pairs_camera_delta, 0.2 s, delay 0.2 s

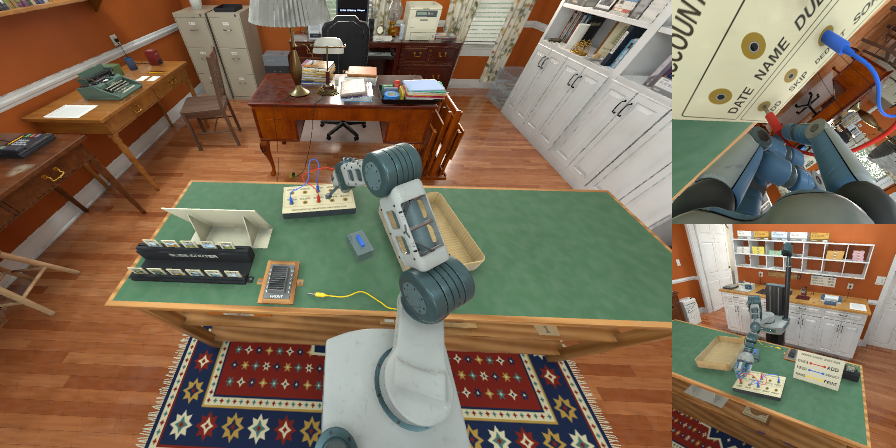R 36 -198 1003, -1 -16 99, -1 -99 -16, 0, tips 0 21 130, 9 0 157, 0 -19 96, -10 0 157. Base. Head 1 51. Camera 752, 0 -63 -77

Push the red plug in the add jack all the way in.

position x=+0 y=+11 z=+13 rotation rx=-0.2 ry=+0.0 rz=+0.0 thumb thumb_x=+0 thumb_y=+6 thumb_z=-5 index index_x=-19 index_y=+0 index_z=-12 middle middle_x=+0 middle_y=-5 middle_z=+2 ring ring_x=+19 ring_y=+0 ring_z=-11 | base forward=+0 left=+0 turn_left=+0.0 | head pan=-0.1 tilt=+0.0
